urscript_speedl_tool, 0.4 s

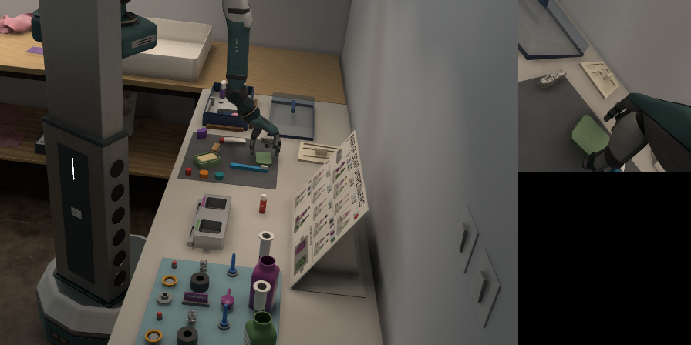R 114 989 1815, 0 99 -11, 100 0 3, 46, tips 15 5 125, 15 89 126, 6 43 74. Base. Camera 1026, 5 51 86, 100 -10 0

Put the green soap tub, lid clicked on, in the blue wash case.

speedl(in_tool([0.001, -0.005, 0.037, 0.00, 0.00, 0.00]), a=5)
rq_move(146)
set_thumb([0.000, 0.010, 0.000])
set_index([0.000, -0.005, 0.000])
set_middle([0.000, 0.000, 0.000])
set_base([0.000, 0.000, 0.000])
